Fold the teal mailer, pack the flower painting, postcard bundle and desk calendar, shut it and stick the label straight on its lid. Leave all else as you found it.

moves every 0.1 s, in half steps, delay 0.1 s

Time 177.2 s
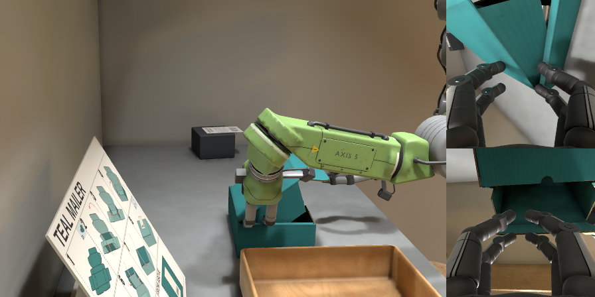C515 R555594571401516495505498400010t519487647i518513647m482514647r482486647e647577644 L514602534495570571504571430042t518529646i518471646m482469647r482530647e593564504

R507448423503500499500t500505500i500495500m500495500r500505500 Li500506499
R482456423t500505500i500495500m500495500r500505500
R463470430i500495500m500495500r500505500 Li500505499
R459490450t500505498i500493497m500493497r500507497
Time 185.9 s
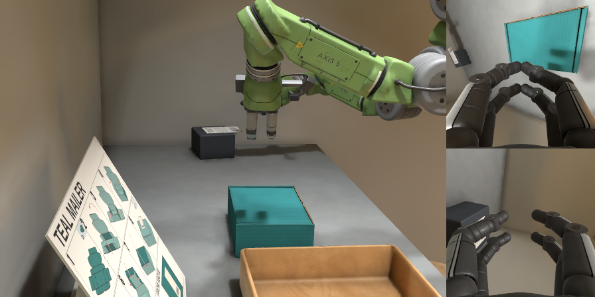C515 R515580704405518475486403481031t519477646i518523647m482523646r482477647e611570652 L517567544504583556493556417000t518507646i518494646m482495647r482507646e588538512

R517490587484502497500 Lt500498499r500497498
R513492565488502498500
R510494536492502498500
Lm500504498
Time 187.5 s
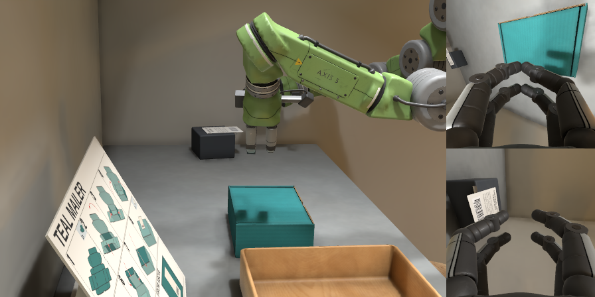C515 R519585726405517474484401495031t519477646i518523647m482523646r482477647e608561671 L517575544505583556493556417000t518507646i518494646m482495646r482508646e588545512

R503518499e497520503 L503520497e497522501
R503520499e497522503 L503520497e497524501
R501524498e497524501 L503524499e497526501
R501524496e497526501 L503526499e497526501
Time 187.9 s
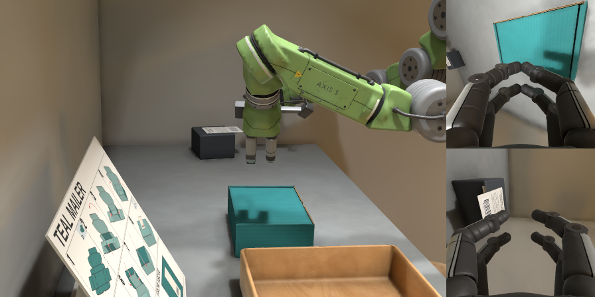C515 R519590726405517474483401495031t519477646i518523647m482523646r482477647e608566671 L517580544504583556493556417000t518507646i518494646m482495646r482508646e588550511

R503520497e497524501 L503522499e497524501
R503520497e497522501 L503522497e497522501
R503520499e497520501 L503520499e497522501
R503522499e497522503 L503522499e496524501
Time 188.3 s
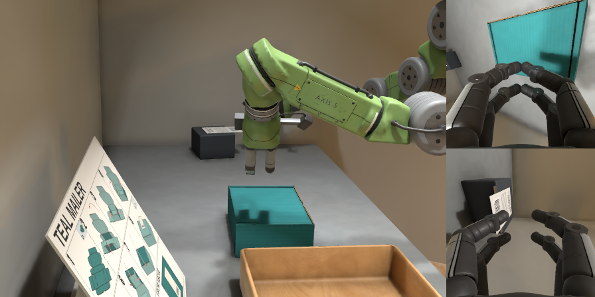C515 R519596725405517474483401495031t519477646i518523647m482523646r482477647e608571671 L517585544504583556493556417000t518507646i518494646m482494646r482507646e588556512

R503522499e497524501 L501522498e496524501
R503522497e497524501 L503524499e497524501
R503520497e497522501 L503522499e497522501
R503518499e497520501 L503520497e497522501
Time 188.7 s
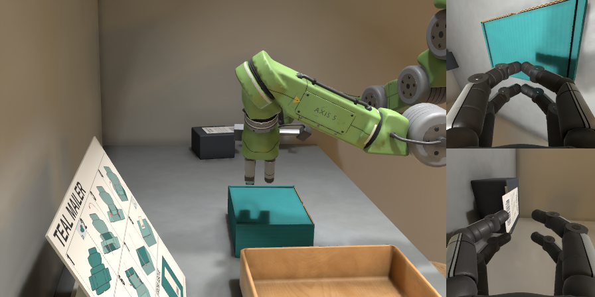C515 R519601725405517474483401495031t519477646i518523647m482523646r482477647e608577671 L517590544504583556493556417000t518507646i518494646m482494646r482507646e588561512

R503518499e497520503 L503520497e497522501
R503520499e497522501 L503522499e497522501
R501522496e497522501 L503522499e497524501
R501520498e497522501 L503520499e497522501
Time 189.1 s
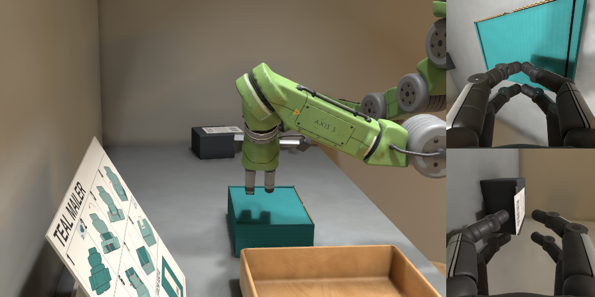C515 R519606725405517474483401495031t519477646i518523647m482523646r482477647e608582671 L517595544504583556493556417000t518507646i518494646m482494646r482507646e588566512

R503512499e498522499 L503512499e496518501
Re498516499 L503504499e496510501
R503496497 Li500504499e497500501
Re497498501 Le497498501
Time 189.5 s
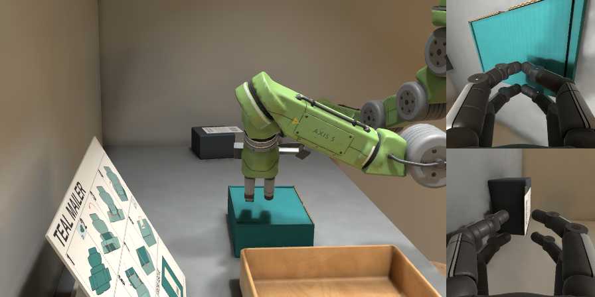C515 R519609726405517474483402496031t519477646i518523647m482523646r482477647e608586671 L517598544504583556493556417000t518507646i518494646m482494646r482507646e588570512

hold
hold
R493498496
R480498492
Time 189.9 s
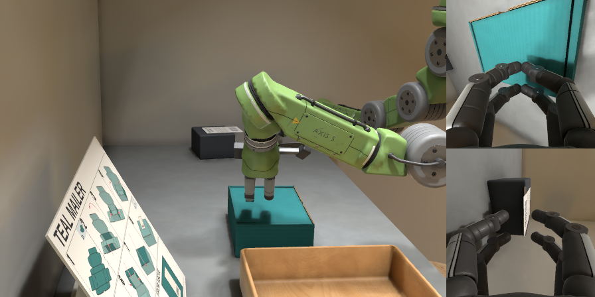C515 R519609725405517474483401495031t519477646i518523647m482523646r482477647e608586671 L517598544504583556493556417000t518507646i518494646m482494646r482507646e588569512

R470498489
R468496488
R476496488
R484496491
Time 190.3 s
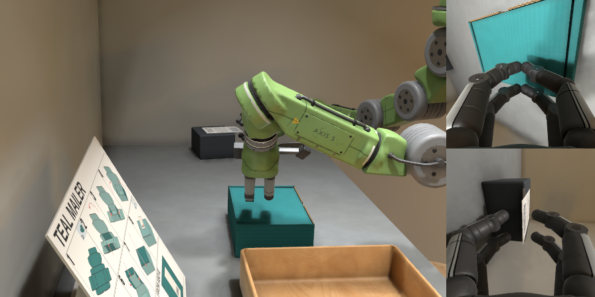C515 R513609724405517474483401495031t519477646i518523647m482523646r482477647e605585671 L517598544504583556493556417000t518507646i518494646m482494646r482507646e588569512

R492498493
hold
hold
Rt500503500i500495500m500496500r500504500
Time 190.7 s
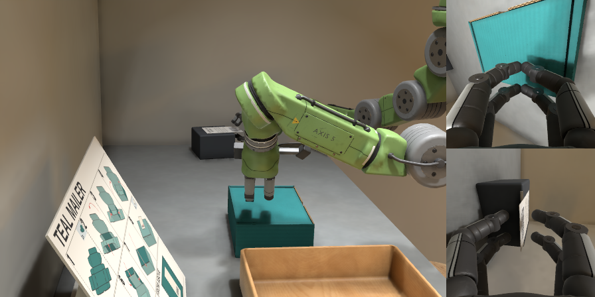C515 R510609723405517474483401495031t519477646i518523647m482523646r482477647e604585670 L517598544504583556493556417000t518507646i518494646m482494646r482507646e588569512

Rt500504500i500494500m500495500r500505500
Rt500504500r500505500
R501496498t500504500i500494500m500495500r500505500
Rt500504500i500494500m500495500r500505500
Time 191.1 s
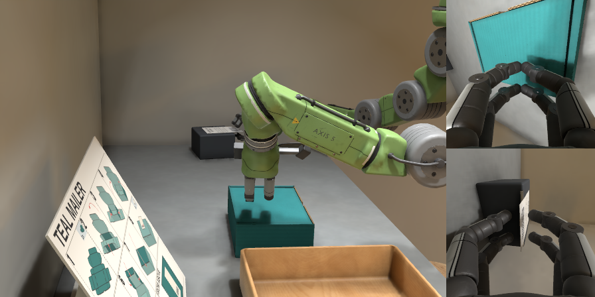C515 R510609723405517474483401495021t519481646i518518647m482519646r482481647e604585670 L517598544504583556493556417000t518507646i518494646m482494646r482507646e588569512

Rt500504500i500494500m500495500r500505500
Rt500504500i500494499m500495500r500505500
Rt500504500i500494499m500495500r500505500
Rt500504500i500494500m500495500r500505500
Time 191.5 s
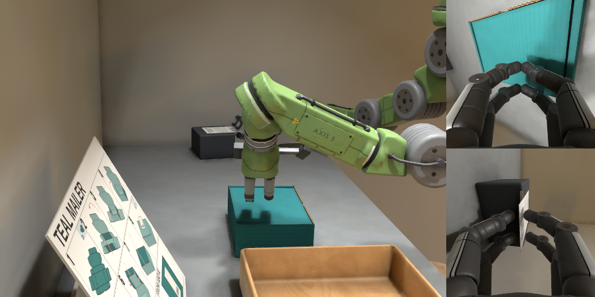C515 R510609723405517474483401495010t519486646i518511647m482513647r482487647e604585671 L517598544504583556493556417000t518507646i518494646m482494646r482507646e588569512

Rt500504500m500495500r500505500
Rt500504500i500495500m500495500r500505500
Rt500504500i500501500m500495500r500505500
Rt500504500m500496500r500504500
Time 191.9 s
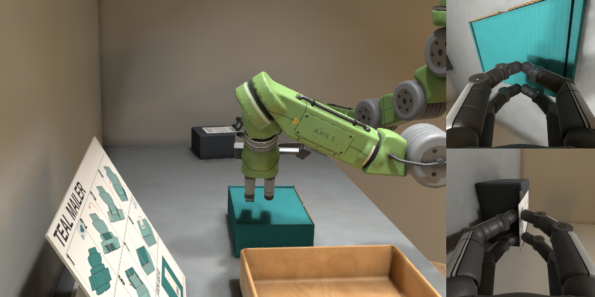C515 R510609723405517474484401495001t519491646i518507647m482508647r482492647e604585671 L517598544504583556493556417000t518507646i518494646m482494646r482507646e588569512

Rt500504500m500500499r500501499
Rt500502499i500493497m500494497r500506497
Rt500506497i500485494m500486494r500513494
Rt500510494i500478490m500479490r500519490
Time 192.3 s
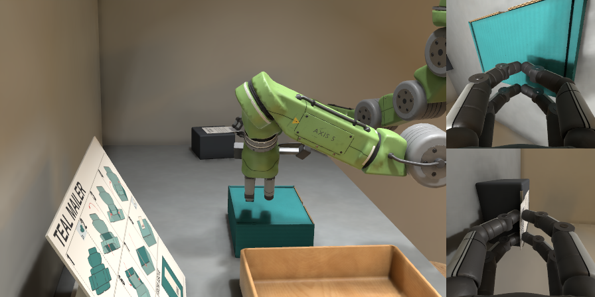C515 R510609723405517474483401495000t519493646i518508647m482508647r482494646e604585671 L517598544504583556493556417000t518507646i518494646m482494646r482507646e588569512

R503498499t500512494i500480490m500479490r500520490
hold
R503498499m500481490r500520489 L503498499
R503490499e499488502 L503490499e497490501
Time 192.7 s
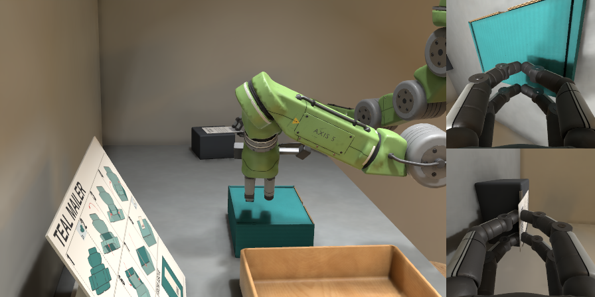C515 R510609723405517474484401495000t519494646i518506646m482506646r482495646e604585671 L517598544504583556493556417000t518507646i518494646m482494646r482507646e588569512

R503476499e499474502 L503476499e497476501
R503460499e499462502 L503462499e497464501
R505448497e500458500 L503450497e497456501
R505442497e500454500 L503444497e496450501
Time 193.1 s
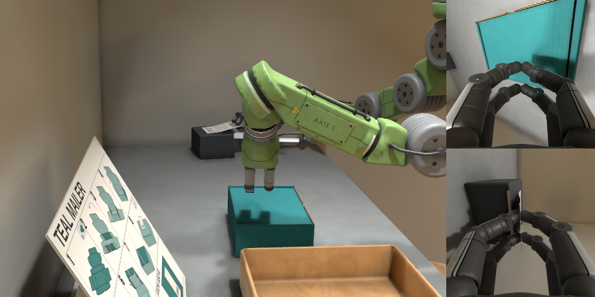C515 R510603723405517474483401495000t519494646i518506646m482506646r482495646e604581671 L517592544505583556493556417000t518507646i518494646m482494646r482507646e588565512

R503444499500500500500e497452501 L503446499e497450501
R501452498e497454503 L503456499e497454501
R501454498e497456501 L503458499e497456501
R503454499e497454501 L503458499e497458501
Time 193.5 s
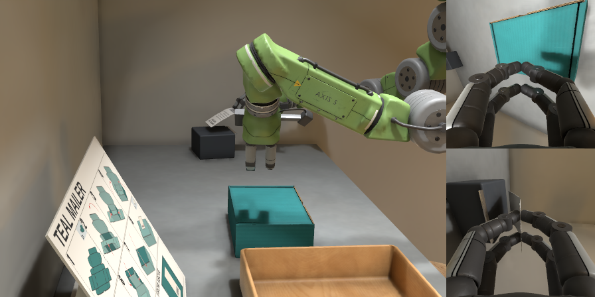C515 R510592723405517474483402496000t519494646i518506646m482506646r482495646e604571670 L517582544504583556493556417000t518507646i518494646m482494646r482507646e588554512

R503454497e499454502 L503456499e497458501
R503456497e497454501 L503456497t500498499e497458501
R503454497e497454501 L503454497e497456501
R503454497e497454501 L503456499e497456501
